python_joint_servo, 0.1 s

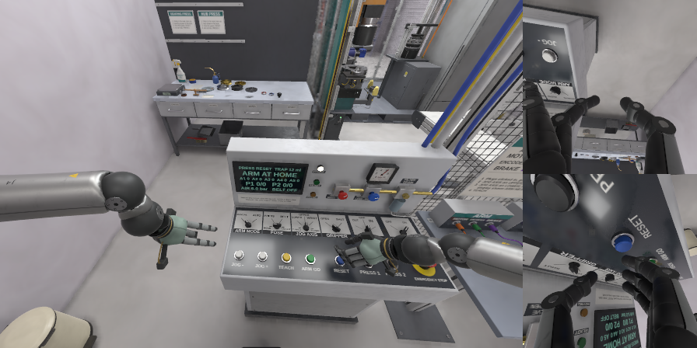R joints 73 83 -111 117 -20 -4 -25, 462 -306 985, 42 44 -79, -73 69 0, 36, tips 0 -28 145, 23 26 146, 0 26 146, -23 26 147. L joints 103 58 -115 134 -70 -24 73, 451 251 1081, 34 0 -94, 0 100 0, 30, tips 0 25 145, 23 -101 131, 0 -23 147, -23 -99 132. Torso joints 905. Base. Head 0 42. Camera 138 -1 1638, 74 0 -67, 0 -100 0
right.servo_j([1.276, 1.447, -1.936, 2.040, -0.355, -0.068, -0.433])
right.gripper.move(0.036)
right.move_thumb(0.000, -0.028, 0.145)
right.move_index(0.023, 0.026, 0.146)
right.move_middle(0.000, 0.026, 0.146)
right.move_ring(-0.023, 0.026, 0.147)
left.servo_j([1.792, 1.010, -2.006, 2.345, -1.214, -0.420, 1.276])
left.gripper.move(0.030)
left.move_thumb(0.000, 0.025, 0.145)
left.move_index(0.023, -0.101, 0.131)
left.move_middle(0.000, -0.023, 0.147)
left.move_ring(-0.023, -0.099, 0.132)
torso.move(0.905)
base.move(0.000, 0.000, 0.000)
head.move(-0.002, 0.733)

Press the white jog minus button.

right.servo_j([1.276, 1.444, -1.935, 2.040, -0.356, -0.070, -0.431])
right.move_middle(0.000, 0.025, 0.146)
left.move_index(0.023, -0.103, 0.129)
left.move_middle(0.000, -0.022, 0.146)
left.move_ring(-0.023, -0.103, 0.128)
head.move(-0.002, 0.732)
